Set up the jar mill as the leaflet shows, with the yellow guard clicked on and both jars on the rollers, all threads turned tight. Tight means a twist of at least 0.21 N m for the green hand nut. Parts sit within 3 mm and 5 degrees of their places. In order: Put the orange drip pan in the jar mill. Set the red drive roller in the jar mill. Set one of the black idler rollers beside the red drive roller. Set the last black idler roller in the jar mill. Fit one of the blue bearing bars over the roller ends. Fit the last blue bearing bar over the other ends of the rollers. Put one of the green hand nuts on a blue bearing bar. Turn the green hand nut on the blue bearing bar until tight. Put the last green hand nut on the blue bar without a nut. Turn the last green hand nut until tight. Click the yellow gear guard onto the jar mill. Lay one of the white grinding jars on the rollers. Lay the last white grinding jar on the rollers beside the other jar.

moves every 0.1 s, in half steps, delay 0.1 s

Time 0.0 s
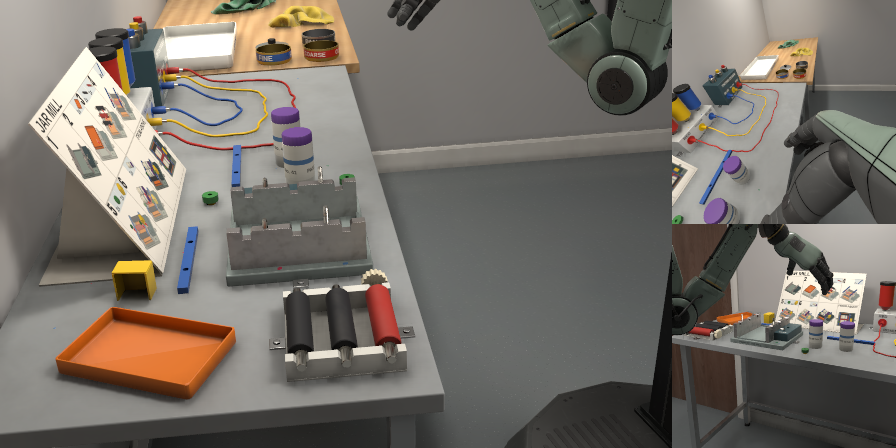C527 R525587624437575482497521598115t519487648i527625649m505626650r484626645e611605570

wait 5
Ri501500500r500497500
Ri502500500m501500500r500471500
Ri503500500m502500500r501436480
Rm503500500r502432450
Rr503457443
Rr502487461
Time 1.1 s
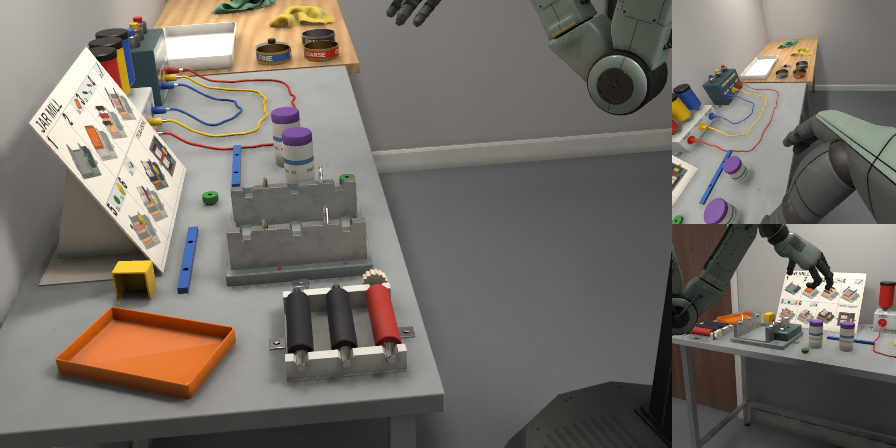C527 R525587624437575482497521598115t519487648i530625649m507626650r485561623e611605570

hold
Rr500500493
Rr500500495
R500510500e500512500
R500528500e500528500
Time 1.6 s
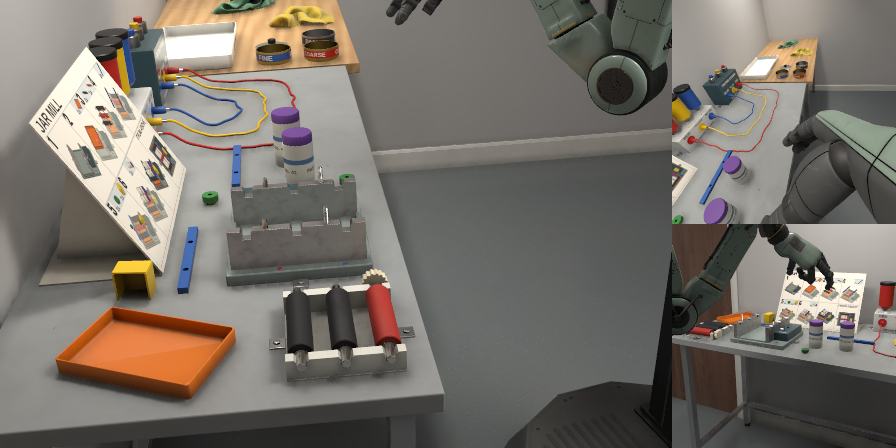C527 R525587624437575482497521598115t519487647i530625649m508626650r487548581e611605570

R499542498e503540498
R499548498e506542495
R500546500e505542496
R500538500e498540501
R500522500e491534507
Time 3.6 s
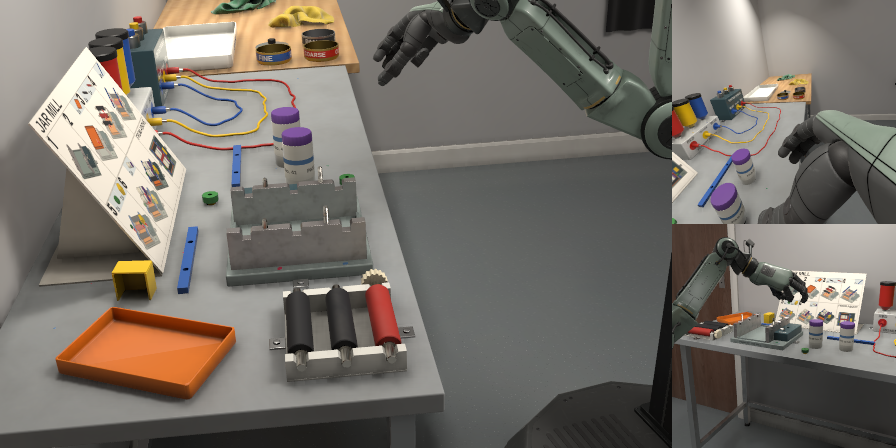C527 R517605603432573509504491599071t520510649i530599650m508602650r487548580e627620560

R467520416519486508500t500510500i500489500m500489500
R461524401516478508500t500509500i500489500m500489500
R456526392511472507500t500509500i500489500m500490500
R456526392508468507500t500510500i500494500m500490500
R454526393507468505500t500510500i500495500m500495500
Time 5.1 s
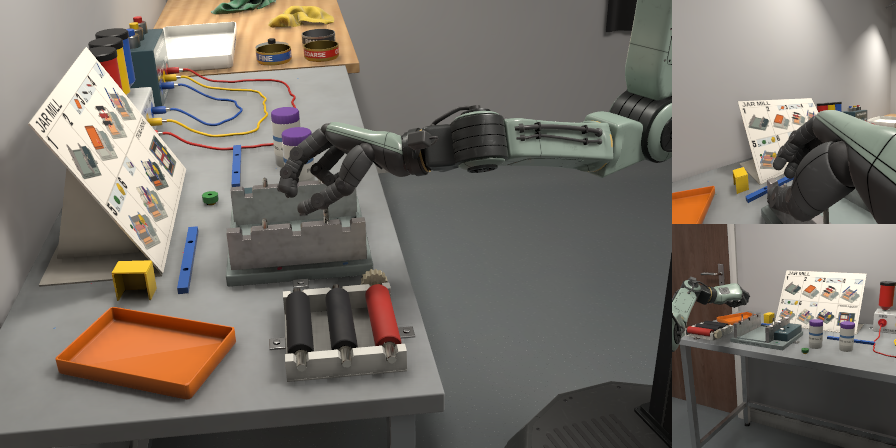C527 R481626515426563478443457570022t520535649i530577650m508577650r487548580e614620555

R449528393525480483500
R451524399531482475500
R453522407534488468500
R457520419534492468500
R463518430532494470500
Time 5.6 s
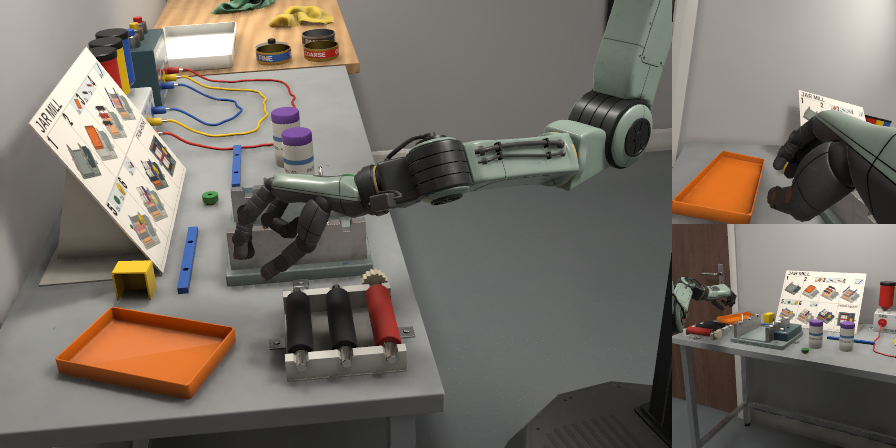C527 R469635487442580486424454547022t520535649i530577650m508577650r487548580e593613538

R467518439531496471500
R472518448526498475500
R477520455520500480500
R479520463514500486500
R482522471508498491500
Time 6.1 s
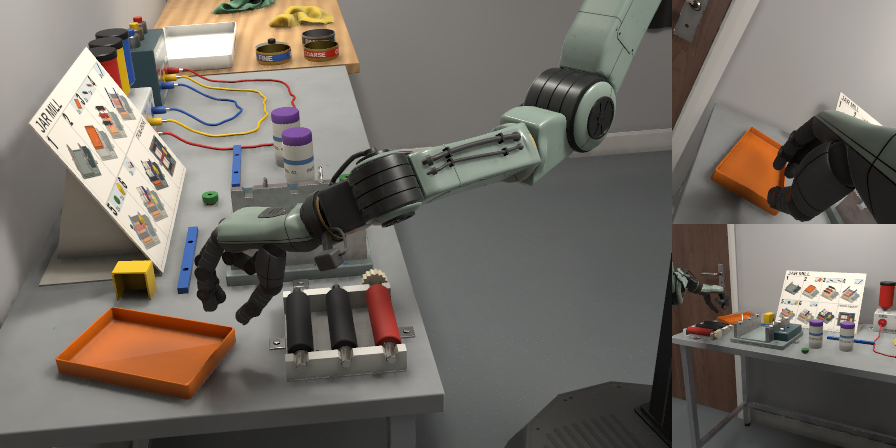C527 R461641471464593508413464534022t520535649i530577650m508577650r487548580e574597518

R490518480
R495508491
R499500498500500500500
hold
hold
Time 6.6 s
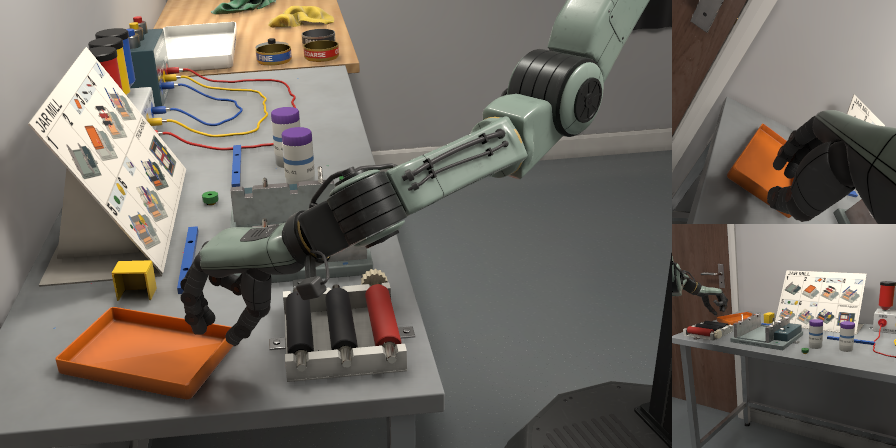C527 R459645467468594512411466532022t520535649i530577650m508577650r487548580e569590512

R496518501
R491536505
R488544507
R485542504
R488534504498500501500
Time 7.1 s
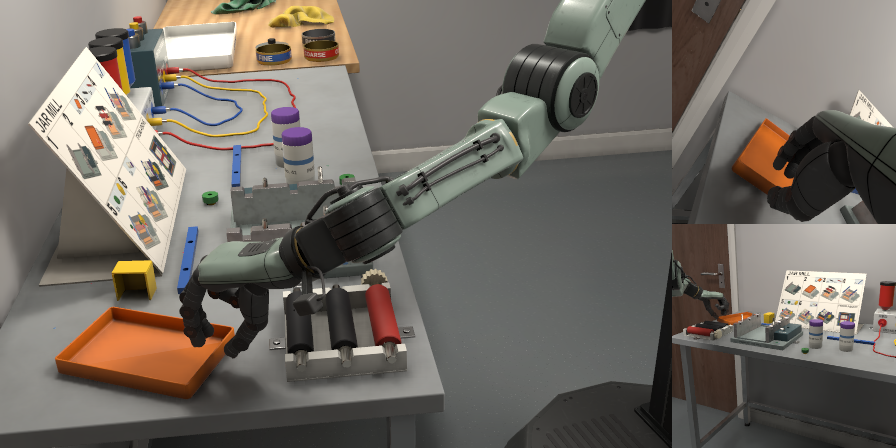C527 R457651468468594512411466532022t520535649i530577650m508577650r487548580e566587511

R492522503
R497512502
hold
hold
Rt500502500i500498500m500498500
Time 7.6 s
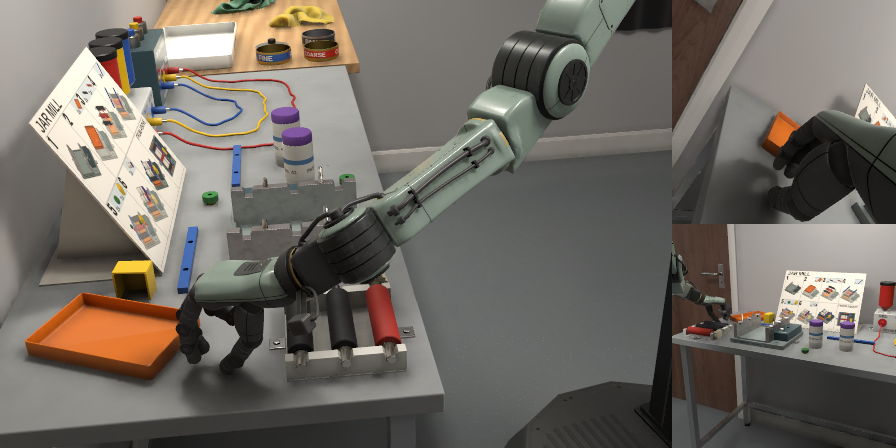C527 R455657468468594511412466532022t520535649i530577650m508577650r487548580e563583509

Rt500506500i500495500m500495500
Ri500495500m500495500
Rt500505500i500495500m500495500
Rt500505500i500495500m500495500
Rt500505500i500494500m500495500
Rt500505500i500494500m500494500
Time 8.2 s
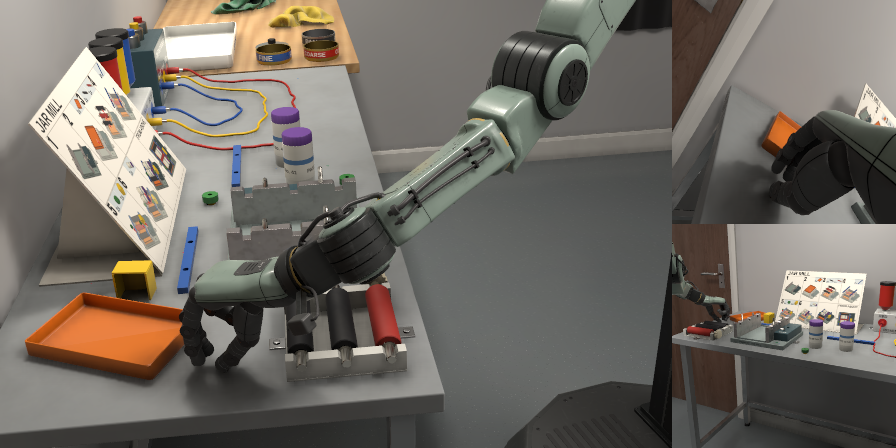C527 R455657468468594511412466532008t520542649i530570650m508570650r487548580e563583509

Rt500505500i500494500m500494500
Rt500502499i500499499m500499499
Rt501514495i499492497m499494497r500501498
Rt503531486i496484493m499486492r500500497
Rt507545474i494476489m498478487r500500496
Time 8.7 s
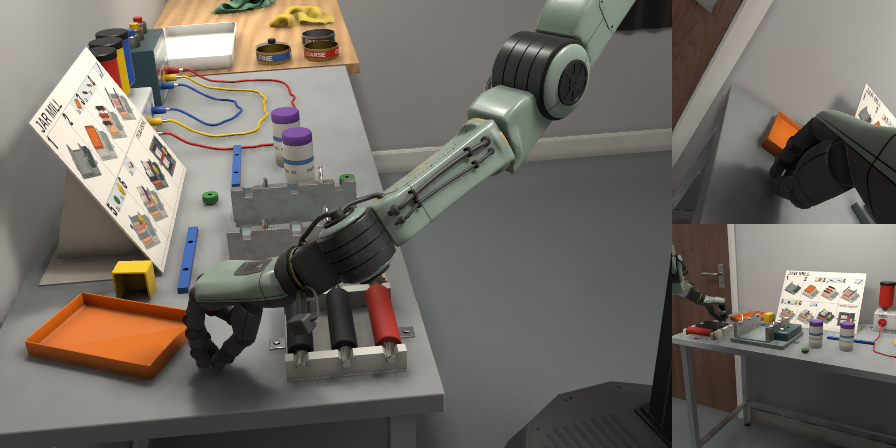C527 R455657468468594511412466532000t520550648i530563649m508563649r487548579e563583509

Rt506539478i495479490m498482489r500500496
R500498500t504531483i497483492m497487492r500500497
R500484500t503523488i497488494m498491495r500500497
R500470500t501516492i496493497m498494497r500501497
R500458500t500507496i495498499m497497499r500501497
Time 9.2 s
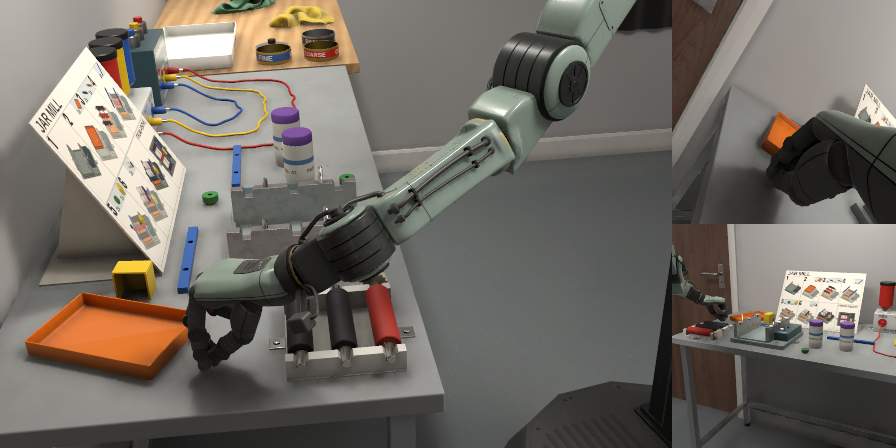C527 R455655468468594511412466532000t522555646i535559649m509561648r487548574e564584510

R500452500t500498499i498500500m501501501r500501497
R501460502t500495501i500501501m500503502r500501497
R500472500m500503502
R500486500r500501500
Rt500499500r500500502
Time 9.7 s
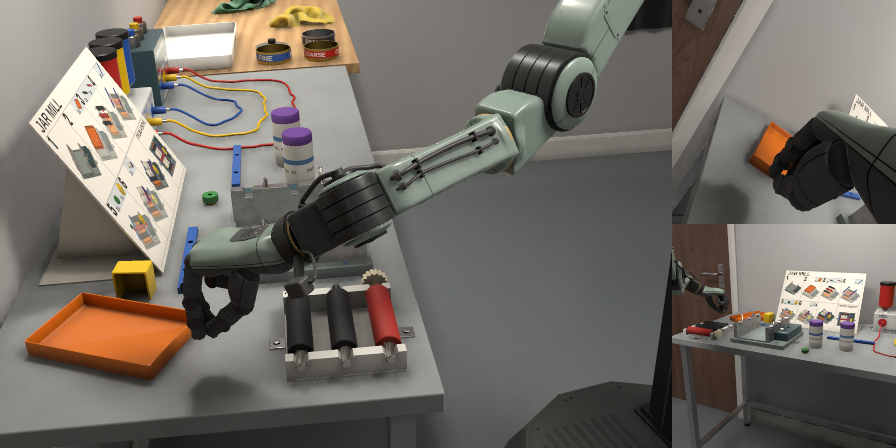C527 R455645468468594511412466532000t520551646i532563651m506562650r487550569e566588512

Rt502518492i498491496m500491495r500499503
Rt506536481i495482491m499482489r500500502
R498496501t506538477i494480489m499481487r500501498
R502480506500498503500t504527484i494488494m497486491r500501497
R508464514498496504500t502519489i495492496m495490494r500501497
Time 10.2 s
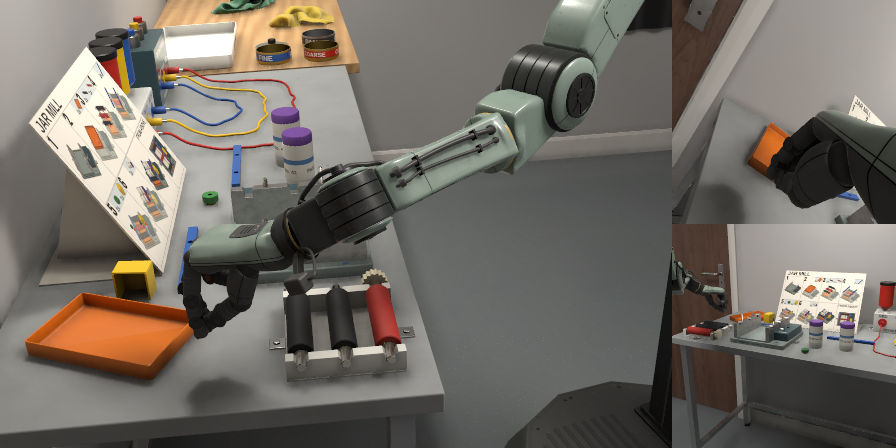C527 R455644468468594511412466532000t522558644i534559649m510560648r487550571e567588512

R514464522495492509500t502512493i498492497m495493497r500501497
R517468528490490516500t500504497i497498500m495497499r500501497
R521472530486488518500t501495501i499501501m501503502r500501497
R524472537486486521500t500488503i500503502m501506504r500501497
R527474545486484524500m501506503r500500501
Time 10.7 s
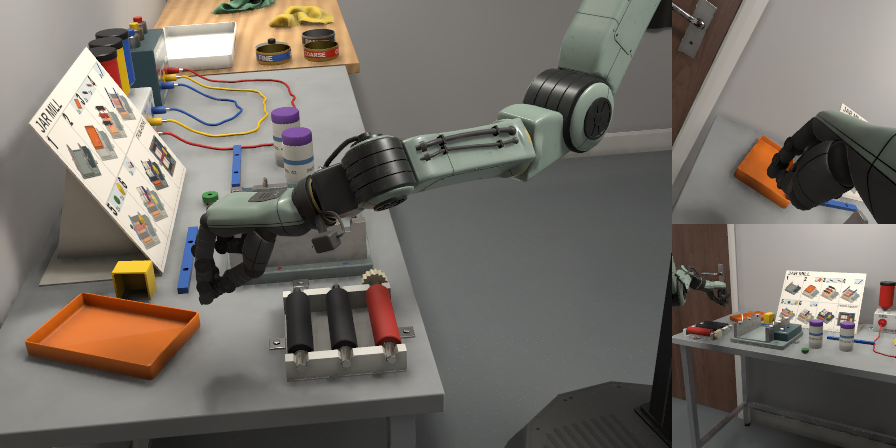C527 R459634474457590502413458528000t520558643i534561650m505558648r487552566e577601523

R534474552485484527500r500499504
R539472563487484528500t500504499i498496498m500498498r500498506
R544472572488482530500t503526489i495486493m499487492r500498505
R551474582493484526500t499492503i499502500m501502501r500498509
R560476593497486522500t499487504m502504503r500498509
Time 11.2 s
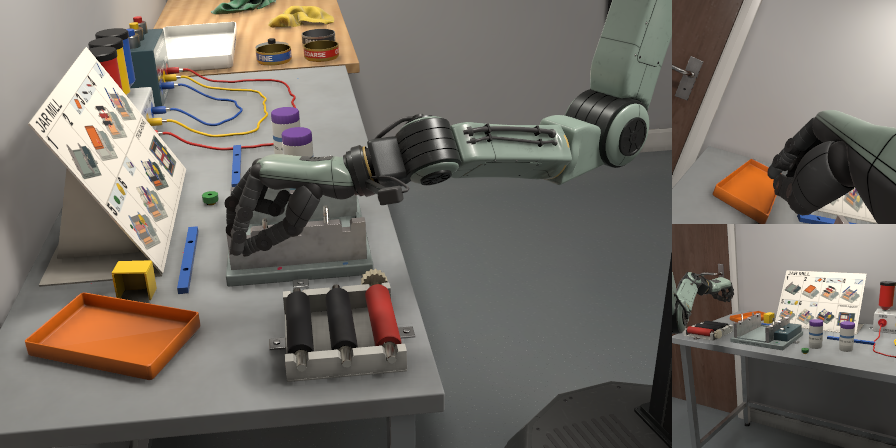C527 R468626489438576483422441521000t520554644i533560650m505560648r487550570e598616544

R562478599505488519500t499488504r500499507
R562482599510492513500i500501500
R560486595513494507500i500499500m501499500
R557490592517496502500t500501501i499499500
R552496586518498496500
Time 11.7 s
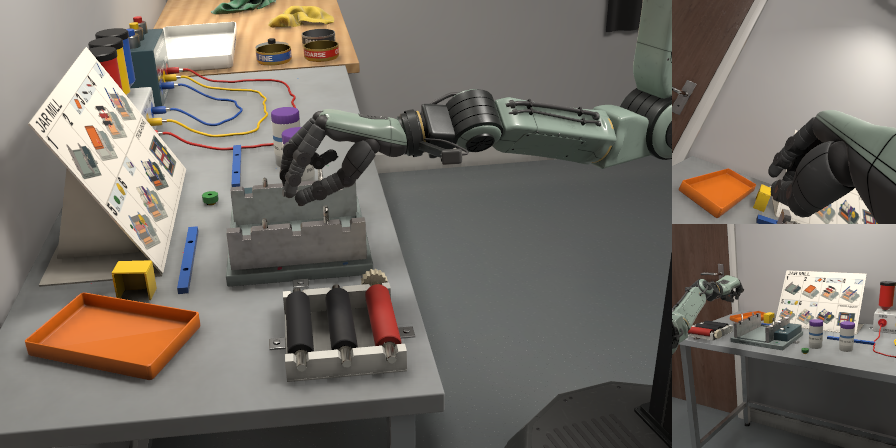C527 R484619515429568479430430509001t519544647i533564651m507563651r487548580e623620561

R547500580518500491500t500502501
R543508578518500484500t500503500
R541514575518498478500t500504500i500499499m500500499
R539524569516494472500t500504500i499499499m501499499
R534536562512492467500t502513495i498492497m500493496r500500499
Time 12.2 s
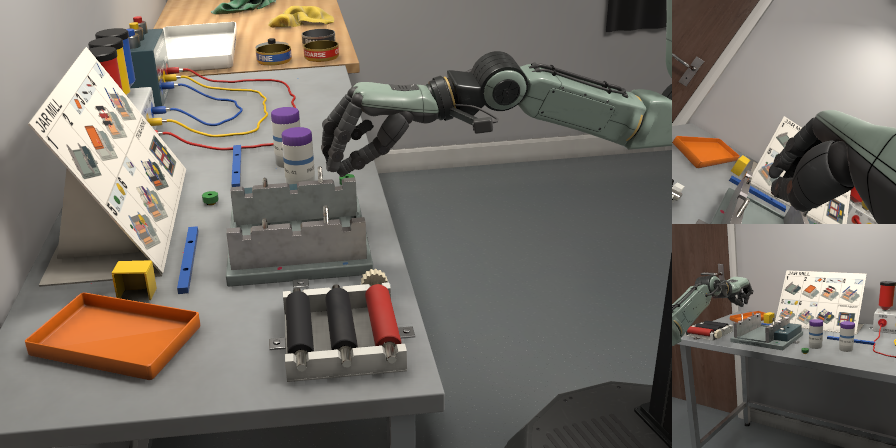C527 R498620537438578490422437497000t519547648i531562650m508562650r487548580e638619563

R523540543507494477500t504532485i495483493m499483491r500500497
R513538523t507542475i494478489m497478487r500500496
R507526509502500496500t505534481i495483491m499484490r500500496
Rt504525486i497487493m500489493r500500497
Rt503517491i497491496m499493496r500500497
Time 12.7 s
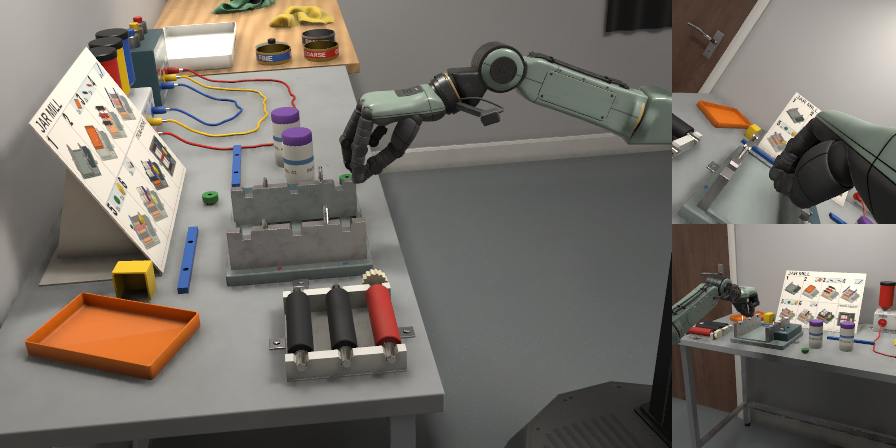C527 R505630548452587492413452489000t520554646i531559649m507558648r487548576e640619561

Rt501510495i497496498m497496498r500500497
Rt500503498i499499500m497500500r500501497
Rt500494501i500502501m499504502r500501497
R497494502t500494501i501502501m499505502r500500498
R488484507500506500500t500491501i501507501m499509502r500499502
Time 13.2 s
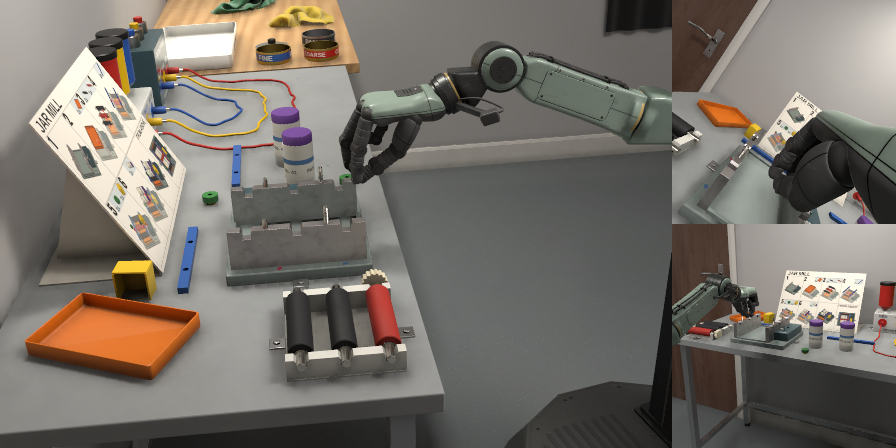C527 R505630548452588493413452489000t520551646i532562650m506560649r487549571e640619561

R476474514499514498500t500488501i501513501m501514501r500499507
R459470525499522496500t500488501i501515500m502514500r500499507
R446472535499526496500i499510500r500500507
R441480539499526496500t500496501
R447486536500524497500i499500500m500501500
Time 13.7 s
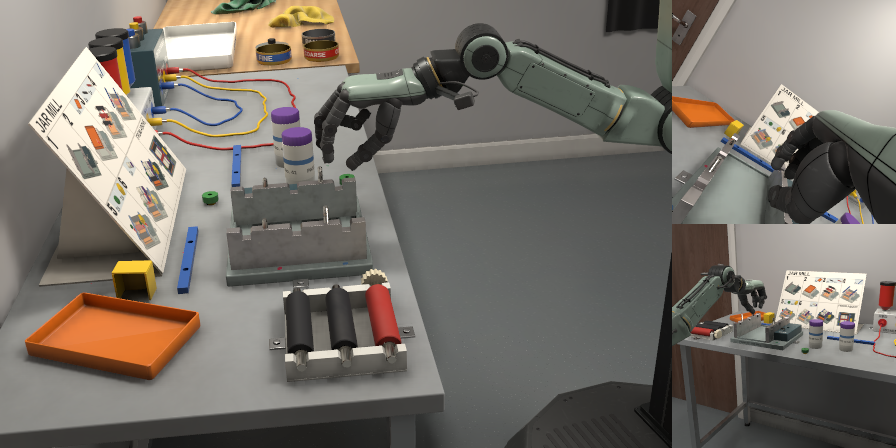C527 R496624553454589499411454503022t520536647i533577651m507577650r487548578e629620561

R460494527500518497500t500500501m500499500
R477498516502510499500
R491498507i499500500
R498500501500502500500t500501500i499499499
hold
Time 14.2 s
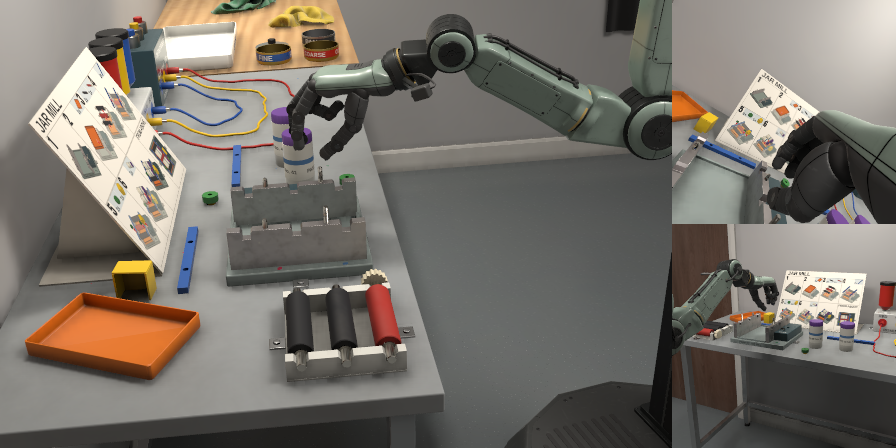C527 R487622560456590505412456515024t520534649i532577651m507577650r487548580e618620560

Rm501500500
B500500502
B498500511
B495500525
R502498499 B493500538
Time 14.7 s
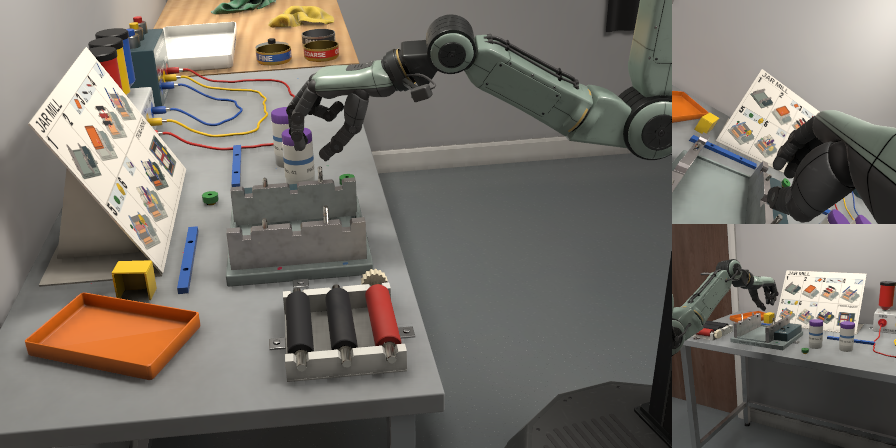C527 R487622558456590504412456515022t520535649i531576650m508577650r487548580e618620560

R503498498 B492500547
B491500552
R499500498 B490499554
B490500552
B491500545
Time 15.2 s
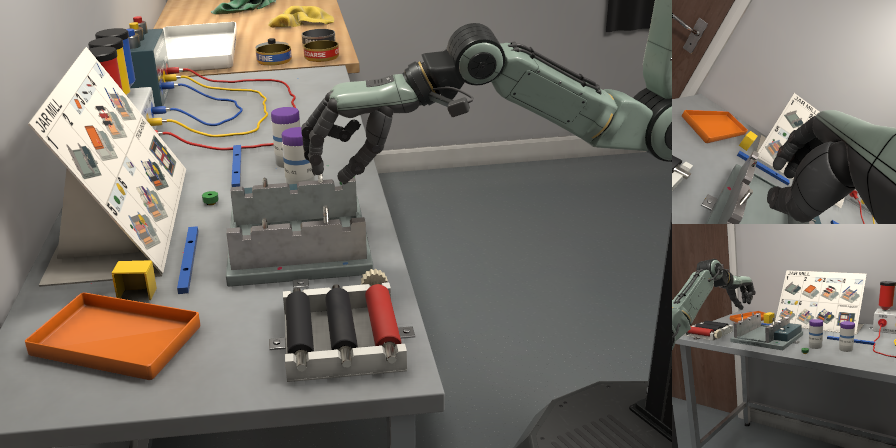C527 R495622532456590496410456499022t520535649i531576650m508577650r487548580e624620558

B494500535
B496500522
R498502501 B500500509
B509500510
R498500501 B523500522
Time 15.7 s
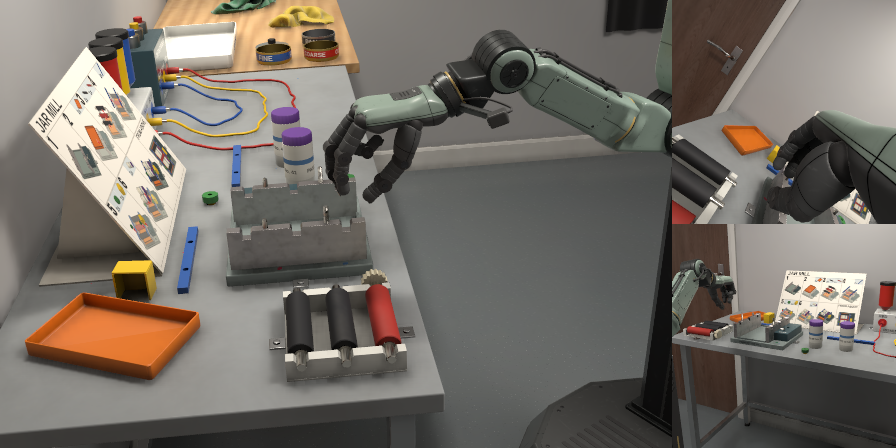C527 R503622517456590491411456489022t520535649i531576650m508577650r487548580e628620557

B536501537
R494506492 B544502545
B545502546
B540501540
B530501531
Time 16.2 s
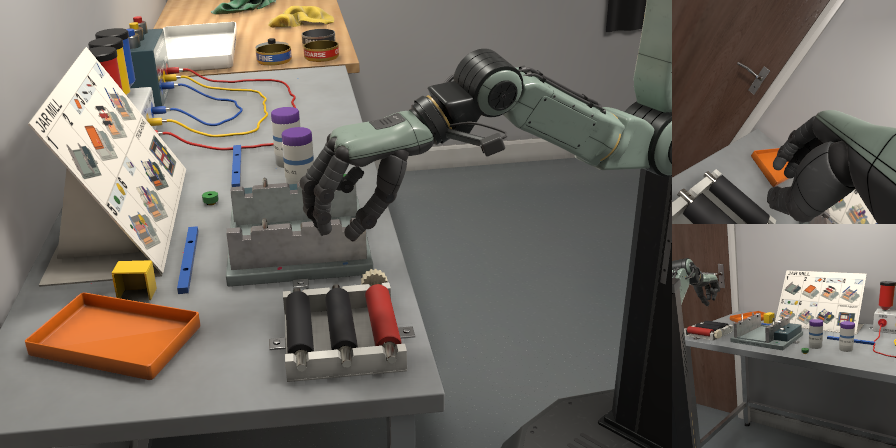C527 R496622485458590486413456476022t520535649i531576650m508577650r487548580e615620542

B516500517
R502496506
hold
hold
hold
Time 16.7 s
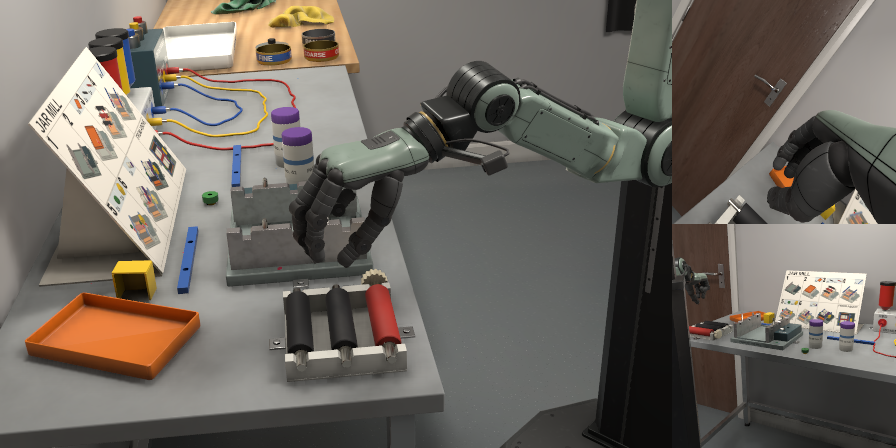C527 R495622472459590483415456471022t520535649i531576650m508577650r487548580e609620535

hold
hold
hold
R498500501
R481506502500506500500
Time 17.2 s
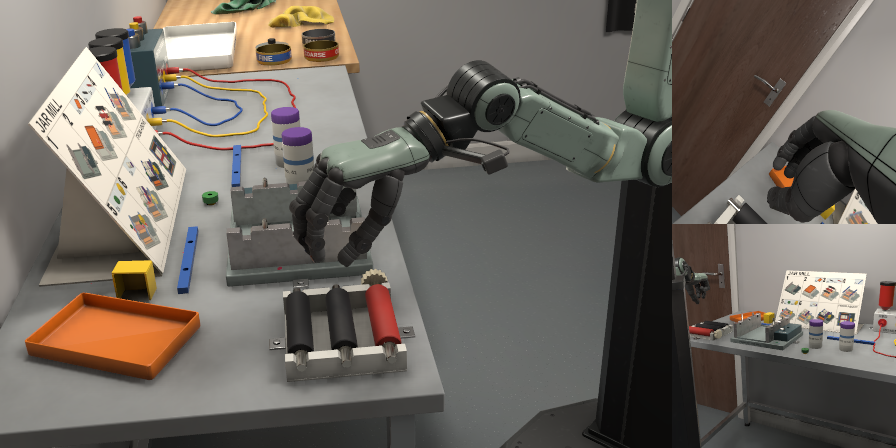C527 R495622472459590483415456472022t520535649i531576650m508577650r487548580e609620535

R461514502497512502500
R444522506490518510500
R432528510484522518500
R426530510482524519500
R423534509484528515500
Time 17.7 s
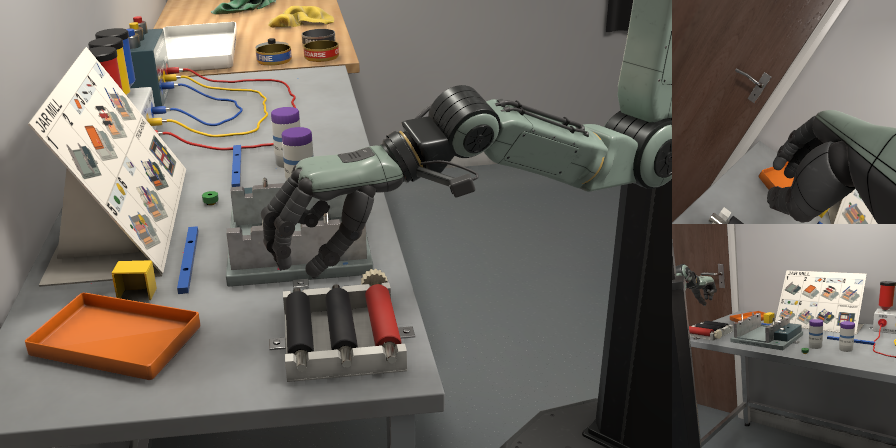C527 R483626473451585483415449486022t520535649i531576650m508577650r487548580e606620533

R414538507491532502500
R405538506499536488500
R412534505504536479500
R427528504510534474500
R437526504513532472500
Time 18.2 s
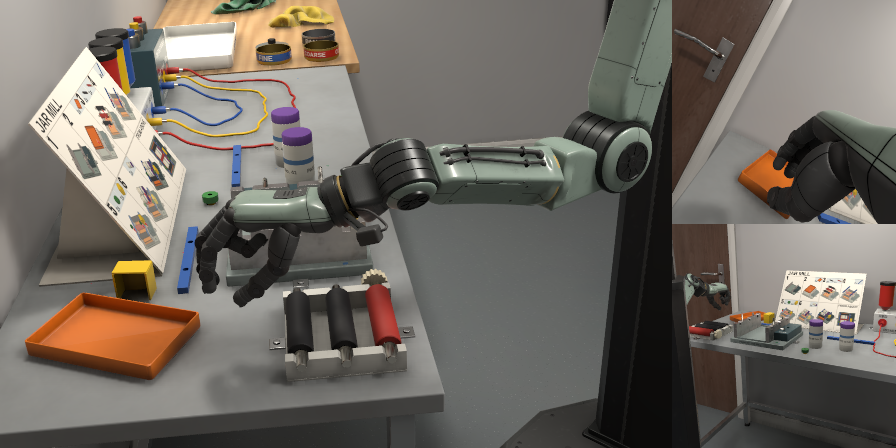C527 R459637476450586493414451514022t520535649i531576650m508577650r487548580e588616523

R443526502513530474500
R454524503509522483500
R467520503505514491500
R484512502503508498500
R496502501
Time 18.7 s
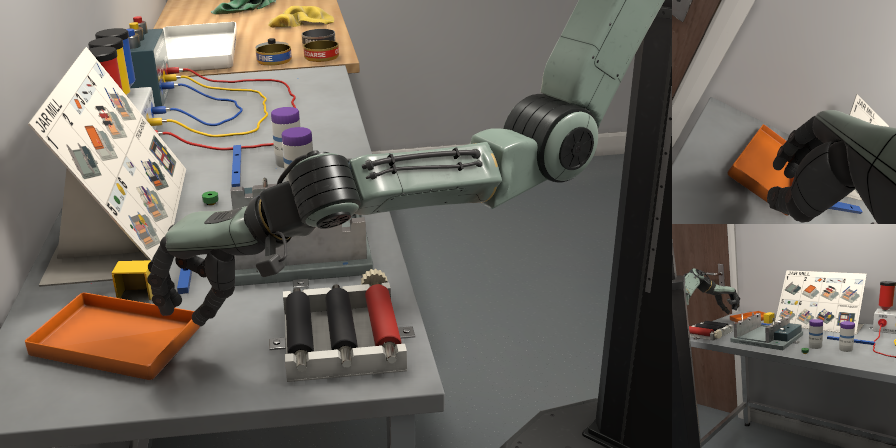C527 R446644477468594511411466531022t520535649i531576650m508577650r487548580e567604510

hold
hold
R493518501
R487536503
R485544504497500500500
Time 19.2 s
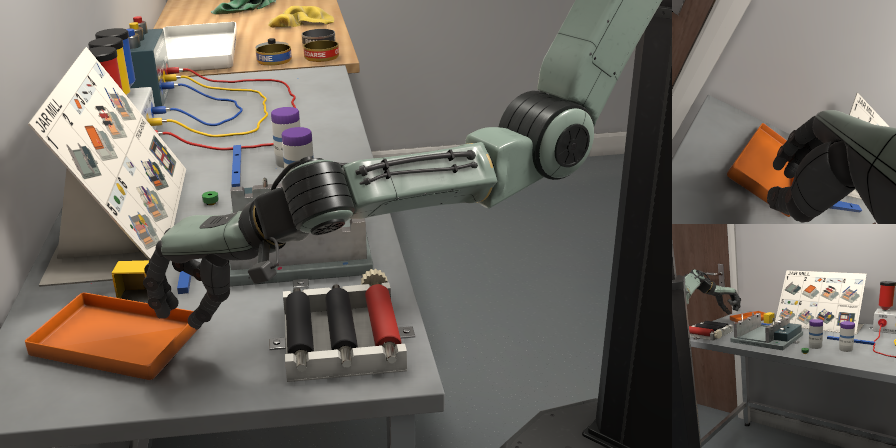C527 R445646478468594512412466532022t520535649i531576650m508577650r487548580e565603509

R487544506
R489536506500500500500
R492524503
R496510501
hold
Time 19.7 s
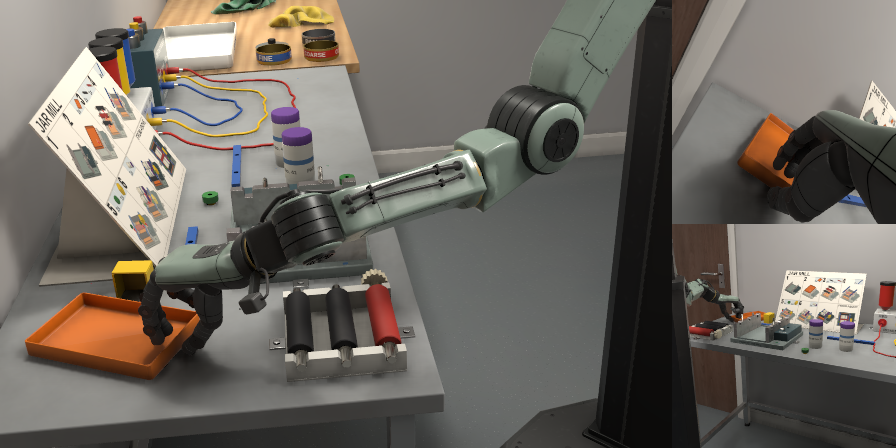C527 R441657479468594511412466532022t520535649i531576650m508577650r487548580e562601508

hold
Rt500501500i500499500m500497499
Rt500504500i500496500m500494499
Rm500495500
Rt499504500i500496500m500496500
Rt499504500i500496500m500496500
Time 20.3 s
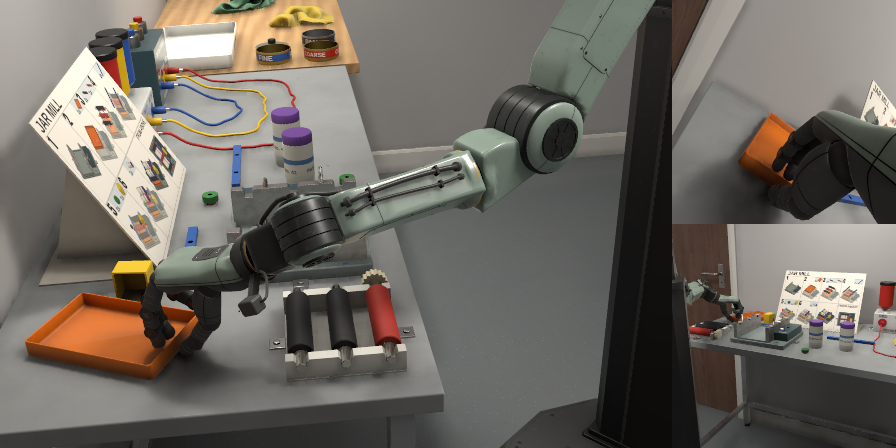C527 R441657479468594511412466532015t520538649i531573650m508572650r487548580e562601508

Rt500504500i500496500m500495500
Rt500504500i500496500m500495500
Rt500504500i500496500m500495500
Rt500504500i500495500m499500500
Rt500502500i500495500m500501500
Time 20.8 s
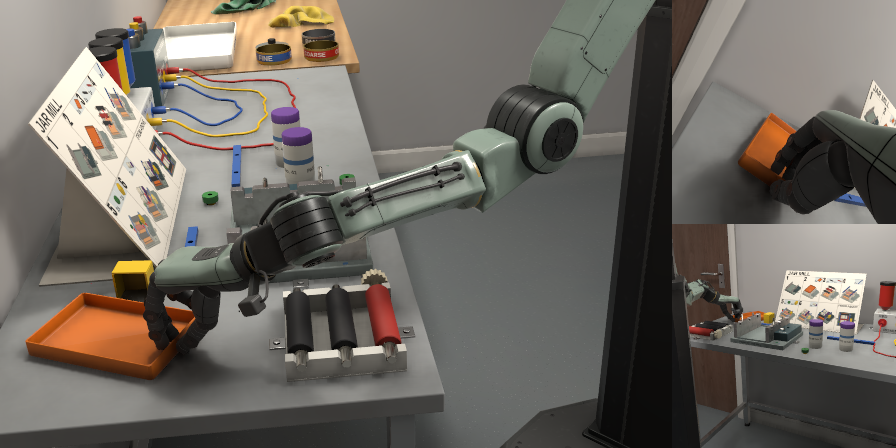C527 R441657479468594511412466532003t519544649i531567650m508566650r487548580e562601508

Rt501508498i499496499m499495498r500500499
Rt503528488i497487494m499485493r500500497
Rt507545475i495479489m498477487r500500496
Rt508549469i494476487m498476485r500500496
Rt508548470i496475487m497475485r500500496
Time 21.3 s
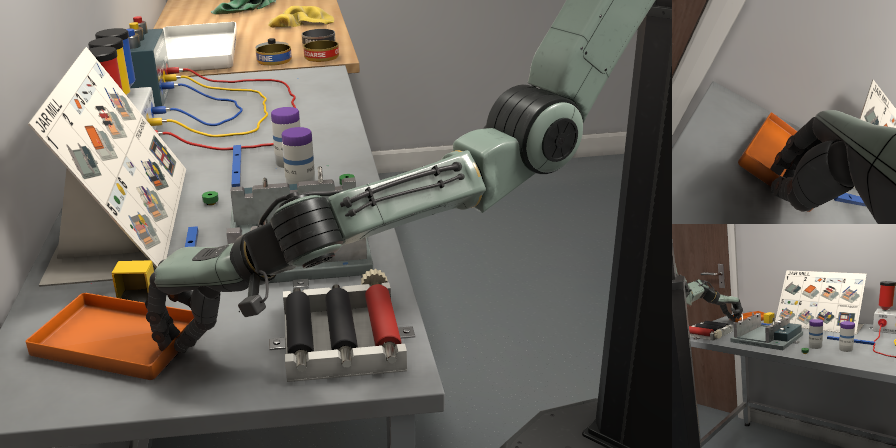C527 R441657479468594511412466532000t519548648i529564650m508564649r487548577e562601508

Rt508547471i497473486r500500497
Ri495474486r500500497
Rr500501497
hold
R500498500i494475487m497475484r500501497
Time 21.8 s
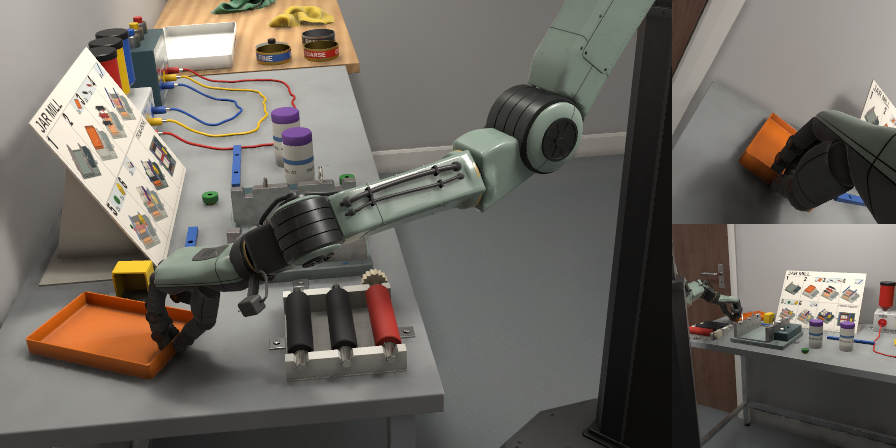C527 R441657479468594511412466532000t520549647i531564650m509564649r487549572e562601508

R500486500
R500470500r500501498
R500456500
R500450500r500502499
R500456500
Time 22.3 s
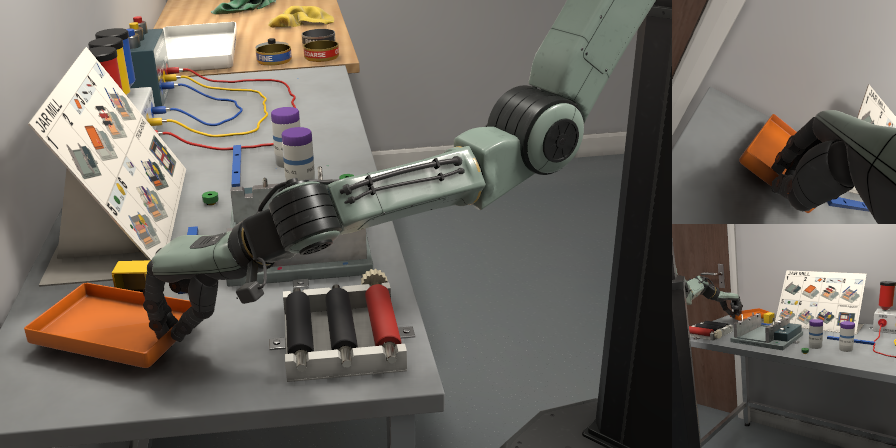C527 R441651479468594511412466532000t520549647i530564650m508564649r487550569e562601509

R500470500
R500486500
R500494500
hold
hold
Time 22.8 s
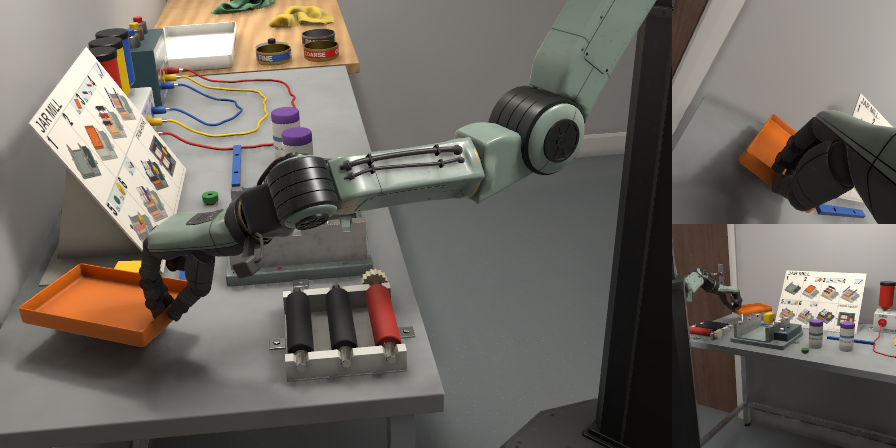C527 R441645479468594511412466532000t520549647i530564650m508564649r487552568e563602509

R504478502500498503500
R508458507498496507500
R515448519494490515500
R524448527489486524500t506546472
R531446536486484531500
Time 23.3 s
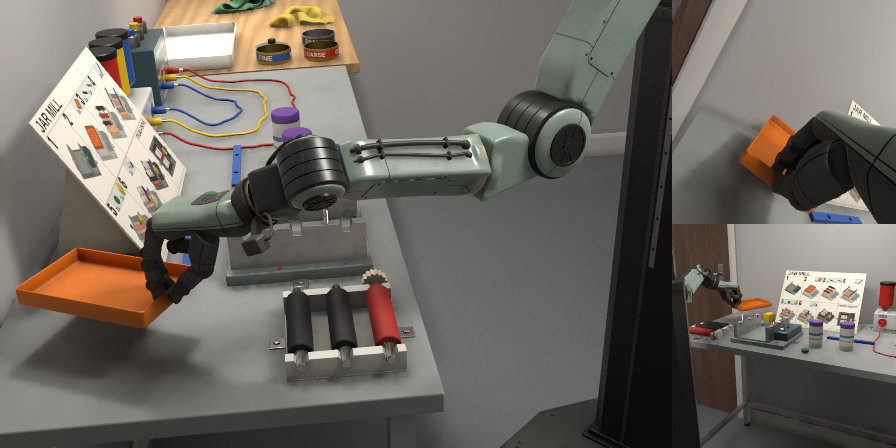C527 R443637480463593508412462530000t520549647i530564650m508564649r487552568e567605512

R543448548489482534500
R553452558490482536500
R563454570492484535500
R571458581498486530500
R575466586505488522500
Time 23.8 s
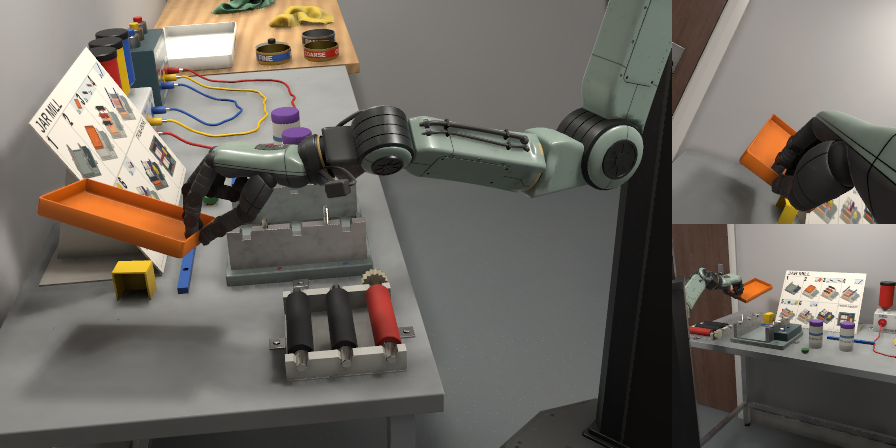C527 R454622494437577490423440521000t520549647i530564650m508564649r487552568e592617529

R575474586510490515500
R575484586513494510500
R574490584515496503500
R570494580518496496500
R566498578518498491500
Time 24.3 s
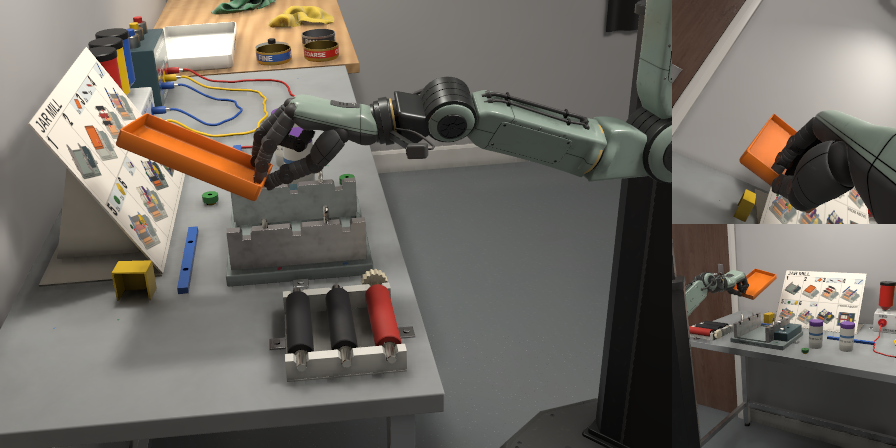C527 R475615517429570491429430509000t520549647i530564650m508564649r487552568e618620539

R563508580516498482500
R563514580516496475500
R558518574512494467500
R552524566509492463500
R542536556505490461500
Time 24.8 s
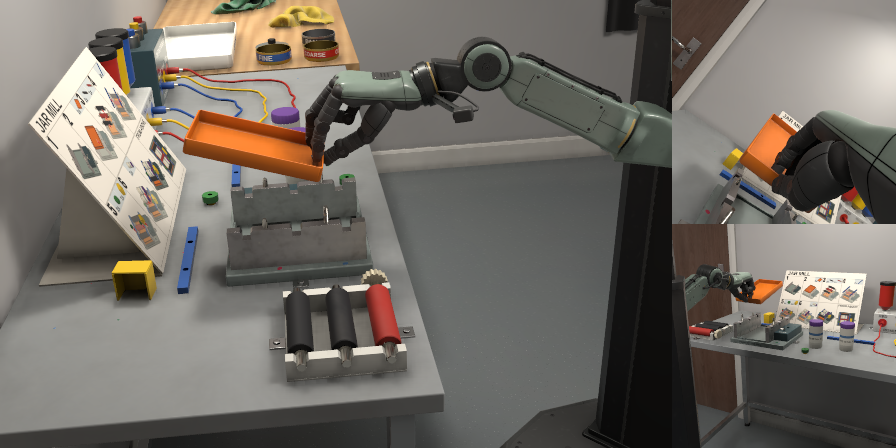C527 R493617539444583499417444496000t520549647i530564650m508564649r487552568e629619536

R533544548500490464500
R522544531500492477500
R514538517t505546472
R508522507
hold
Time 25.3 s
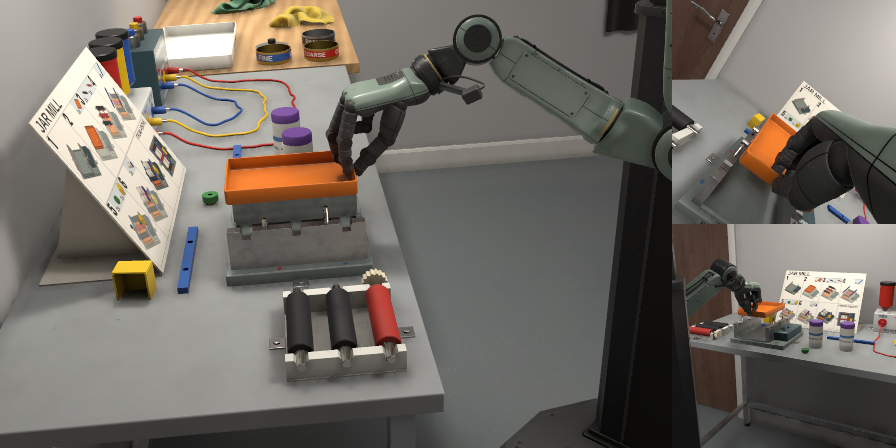C527 R502628549465594497407465488000t520549647i530564650m508564649r487552568e624620534

R497498500500500500500
hold
R500502500
R503516500
R503530500
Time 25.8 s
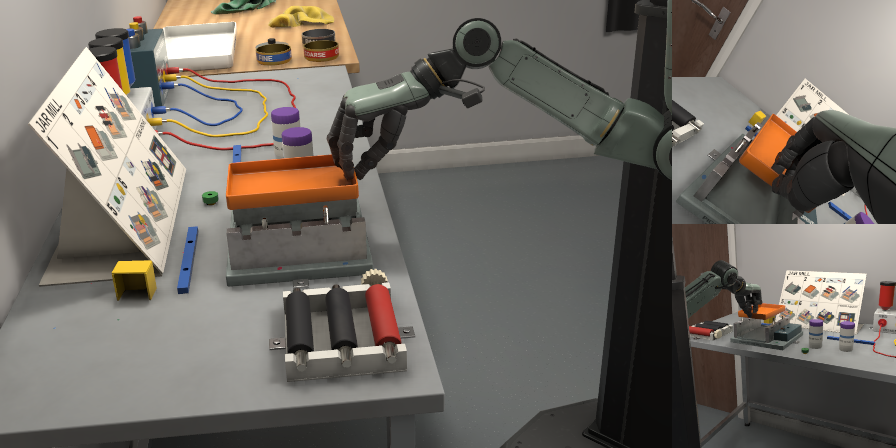C527 R502629550466594497407466488000t520549647i530564650m508564649r487552568e624620534

R502542499
R502550499
R500554500500500503500
R501552502
R503546500
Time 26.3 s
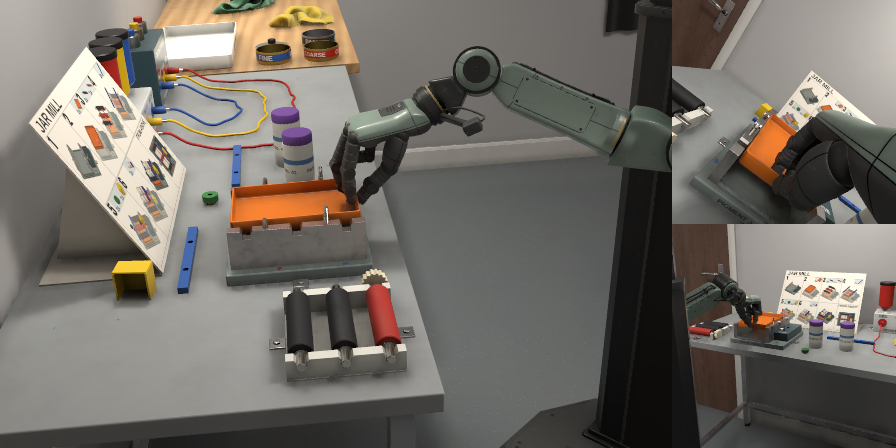C527 R503641550465594497407465488000t520549647i530564650m508564649r487552568e629619533

R502538499t504545473m498474483
R500528500
R500520500
R500512500
hold
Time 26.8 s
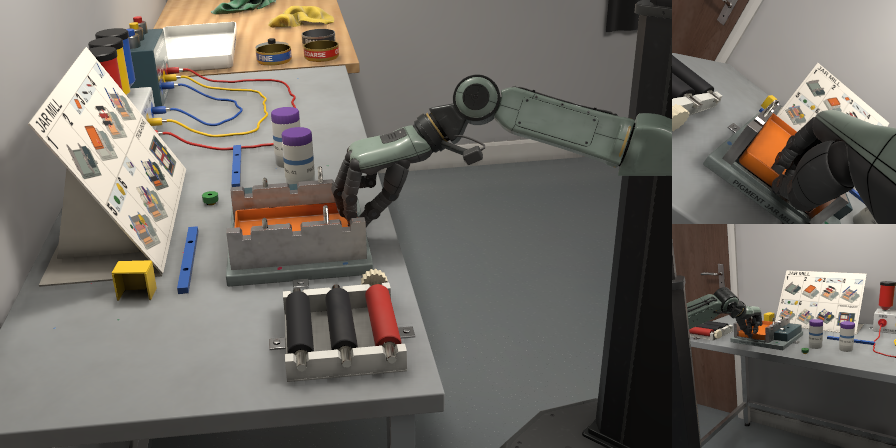C527 R503651550465594497407465488000t519549647i530564650m508564649r487552568e631619532

hold
hold
R500500500500500500500t503536481i496480490m498480488
Rt500513495i499493497m499493496
Rt500499500i501500500m499500500
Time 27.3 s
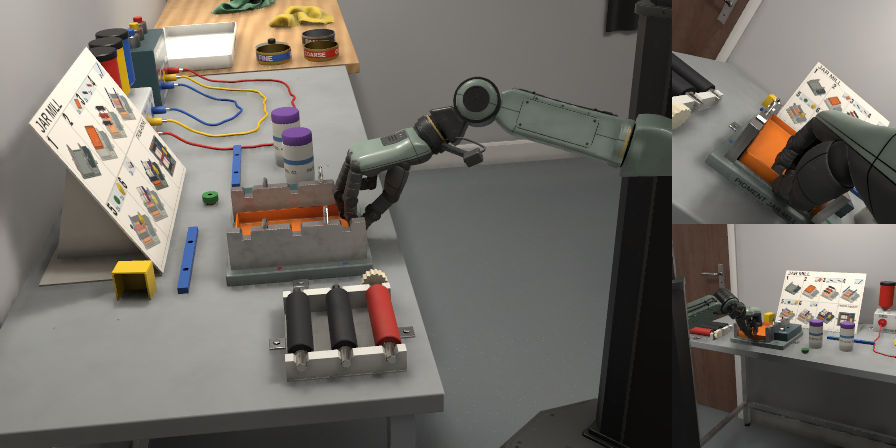C527 R503652550466594497407465488000t519549647i529564650m508564649r487552568e631619532

Ri501500500m500501500
Ri500501500
R500500500t500501499m500501499
Rt500498499i500503499m500502499
Rt500494500i500507500m500507500r500499503
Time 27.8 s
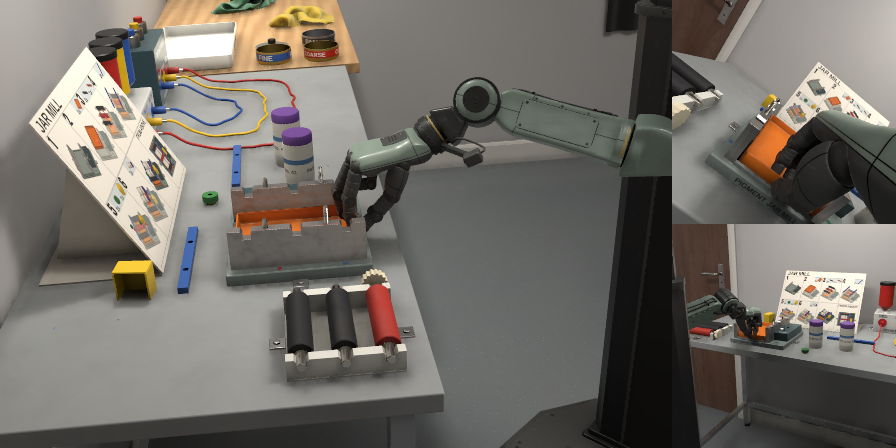C527 R503652550465594497407465488002t519546648i530567650m508566650r487552568e631619532

Rt500490501i500510500m500510500r500499506
Rt500493501i500506500m500507500r500499506
Rt500498501i500501500m500501500r500499506
R502486499t500498500i500502500m500502500r500498505
R507466499t500494500i500505500m500506500r500498505
